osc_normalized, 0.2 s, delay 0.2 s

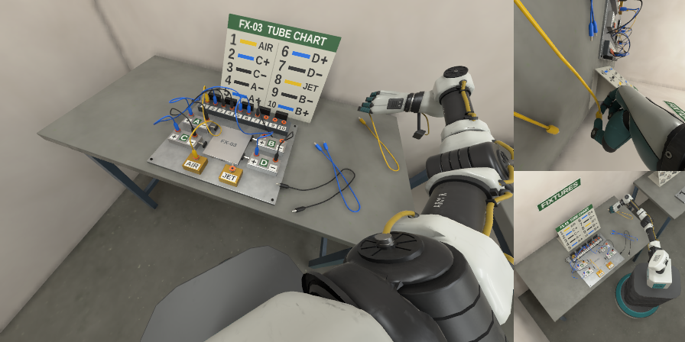R 462 -713 84, 78 -24 -58, 29 96 0, 2, tips 18 34 106, 18 58 108, 6 45 63, -10 41 56, -21 41 51. Base. Head -27 48. Camera 141 -42 487, 46 -30 -84, -45 -89 7

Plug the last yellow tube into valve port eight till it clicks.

[0.030, 0.014, 0.207, 0.051, -0.123, 0.028, 1.00, -0.001, 0.019, -0.011, 0.008, -0.018, -0.011, 0.000, 0.000, 0.000, 0.000, 0.000, 0.000, 0.000, 0.000, 0.000, 0.000, 0.000, 0.000, 0.000, 0.000]
